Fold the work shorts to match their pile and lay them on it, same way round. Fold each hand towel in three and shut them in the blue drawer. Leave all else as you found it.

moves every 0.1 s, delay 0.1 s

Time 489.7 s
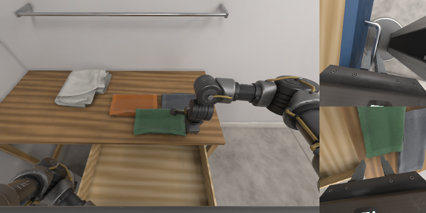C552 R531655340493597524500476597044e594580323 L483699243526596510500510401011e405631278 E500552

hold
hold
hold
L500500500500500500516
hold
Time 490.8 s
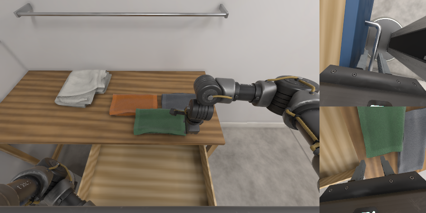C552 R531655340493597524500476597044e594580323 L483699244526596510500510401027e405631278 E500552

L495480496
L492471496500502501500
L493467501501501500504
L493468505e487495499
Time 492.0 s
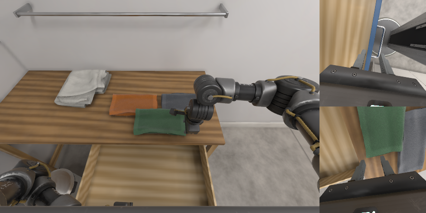C552 R531655340493597524500476597044e594579323 L476668251524597508497509400039e393627276 E500552

hold
hold
hold
hold
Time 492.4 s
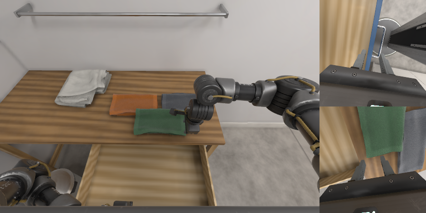C552 R531655340493597524500476597044e594579323 L476668251524597508497509400039e393627276 E500552

hold
L500501500
hold
hold
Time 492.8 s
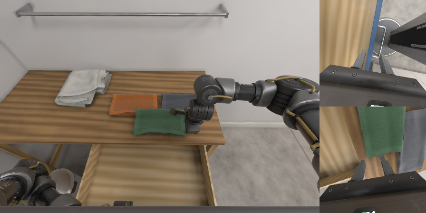C552 R531655340493597524500476597044e594579323 L476668252524597508497509400039e393627276 E500552

L500500500500500501500
L500499502
L500498505
R500501500 L502496506e499502494
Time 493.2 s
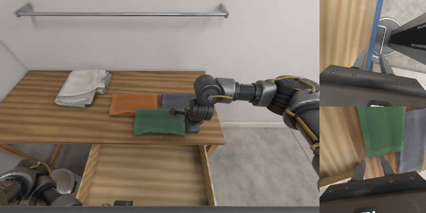C552 R531655340493597524500476597044e594579323 L476668253524597508497509400039e394627277 E500552

R499501500e498496502 L510494505500500498500e495514461
L510494506501500498500e489523423
R499500499500500500503 L499498508502499500503e489521400
L500496512503500500500e505518395
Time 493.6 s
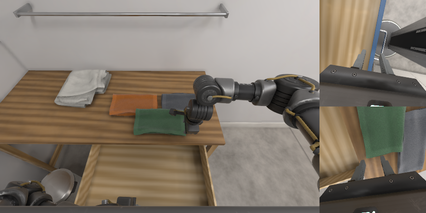C552 R530655340493597524500476597044e594579323 L479666255525596509497510401039e391634252 E500552

L502496514e526514395
R500501501e497496502 L494500512501499503500e537506398
L487503509e530499428
R499501501 L490501508501499503500e522499464
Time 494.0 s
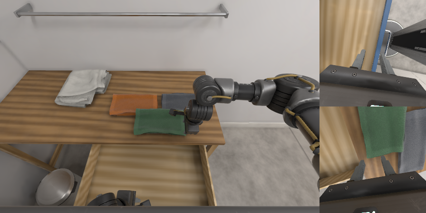C552 R530656340493597524500476597047e593578324 L477666259523597510497510401042e402637215 E500552

R499501501500500499500 L496498511501499502500e517503487
L498497512e516503494
R500500501 L499497511e514503497
R500501500e498497502 L500496512501500501503e513504500
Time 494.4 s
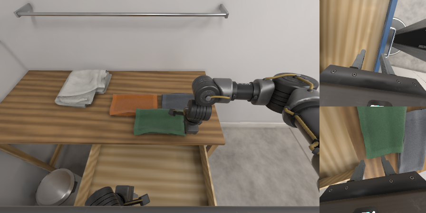C552 R530656340494597524500476597047e593578324 L476665263521597510498511401042e409638210 E500552

R498502500e496494503 L499492522502499502500e517508513
R497503500499501500500e495492504 L498489536503499503505
R496504501e494495503 L498490544502499503500
R497504502499500499503e494496503 L498492546502499503500
